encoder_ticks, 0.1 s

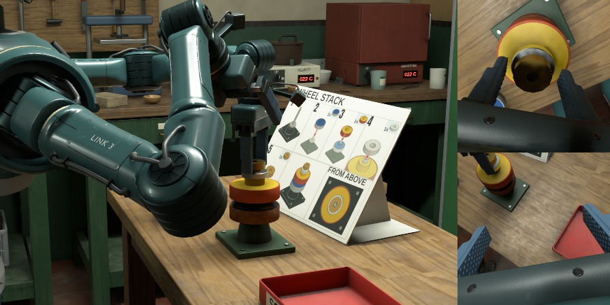R joints 56 67 -20 140 -93 88 24, 380 -211 304, 58 36 -73, 61 -78 10, 110. L joints 88 8 -79 74 -96 100 16, 503 -7 170, 1 1 -100, -76 -65 -1, 61. Torso joints 383. Base. Camera -119 -1277 513, 40 89 -22, 91 -41 0
2686,2813,1823,3640,988,3055,2319,110,3045,2137,1152,2886,956,3187,2225,61,383,0,0,2048

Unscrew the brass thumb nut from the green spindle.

2686,2812,1822,3640,988,3055,2319,110,3043,2137,1151,2887,954,3185,2225,57,383,0,0,2048
